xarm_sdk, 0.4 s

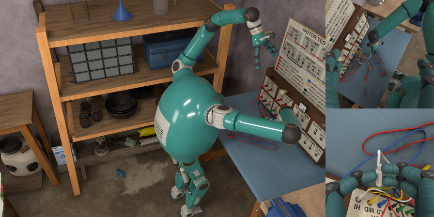R 429 -259 104, 13 17 -98, -58 81 7, 5, tips 0 -12 129, 12 10 130, -12 10 130. L 283 -175 612, 26 -46 -85, -93 -34 -11, 126, tips 0 75 145, 12 -74 147, -12 -74 147. Base. Camera -653 -1091 1350, 29 70 -66, 92 -38 0
right.set_servo_cartesian([428.6, -259.2, 104.3, 176.0, 12.0, -145.2])
right.set_gripper_position(36)
right.move_thumb(0.0, -12.1, 129.2)
right.move_index(11.5, 10.3, 129.7)
right.move_middle(-11.5, 10.4, 130.4)
left.set_servo_cartesian([282.9, -174.5, 612.4, -172.8, -31.0, -73.9])
left.set_gripper_position(850)
left.move_thumb(0.0, 75.1, 145.4)
left.move_index(11.5, -74.1, 146.5)
left.move_middle(-11.5, -74.1, 146.5)
base.move(0.0, 0.0, 0.0)

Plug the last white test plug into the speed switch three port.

right.set_servo_cartesian([436.7, -275.1, 103.8, 176.7, 11.8, -147.2])
right.set_gripper_position(0)
right.move_thumb(0.0, -2.1, 122.2)
right.move_index(11.5, 2.3, 124.7)
right.move_middle(-11.5, 2.4, 126.4)
left.set_servo_cartesian([282.7, -174.4, 612.5, -172.7, -31.0, -73.8])
